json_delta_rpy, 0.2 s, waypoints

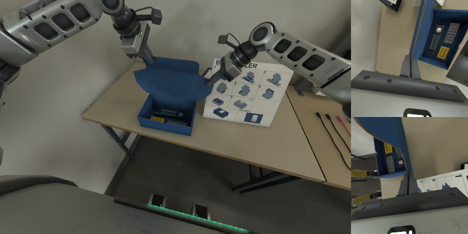R 555 -40 997, 1 56 -83, 100 -2 0, 2. L 534 198 1082, 45 -18 -87, -89 2 -46, 2. Base. Head 12 52. Camera 114 15 1294, 61 13 -78, 20 -98 0

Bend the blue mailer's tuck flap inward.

{"right": {"position": {"x": -0.3, "y": 0.3, "z": 0.0}, "rotation": {"roll": 0.1, "pitch": 0.4, "yaw": 0.0}, "grip": 0.00}, "left": {"position": {"x": -6.8, "y": 0.0, "z": -6.1}, "rotation": {"roll": 0.0, "pitch": -9.7, "yaw": 0.0}, "grip": 0.00}, "head": {"pan": 0.0, "tilt": -0.2}}
